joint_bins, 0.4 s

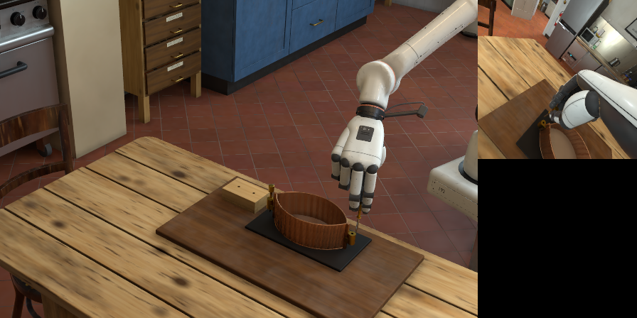R joints 18 -1 128 45 46 -107, 542 -14 172, 8 5 -100, 82 57 9, 3, tips 22 53 176, 33 76 178, 9 78 177, -14 61 79, -31 59 72. Torso joints 451. Base. Camera 1566 888 1055, -51 -69 -50, -81 58 3

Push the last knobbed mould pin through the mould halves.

131 132 126 124 130 128 0 128 128 128 128 128 128 128 128 128 128 128 128 128 128 128 128 128 128 128
